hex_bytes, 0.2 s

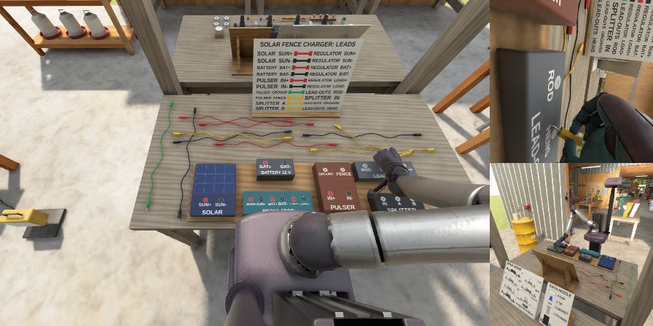R 581 723 388, 74 61 28, -39 6 92, 0, tips 17 35 106, 19 56 107, 6 45 63, -10 43 56, -22 41 51. Base. Head 0 62. Camera 1644, 0 88 47, 100 0 0

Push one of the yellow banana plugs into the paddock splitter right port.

82280781C800800800FED800800800800800800800800800800800800800800800800800800800800
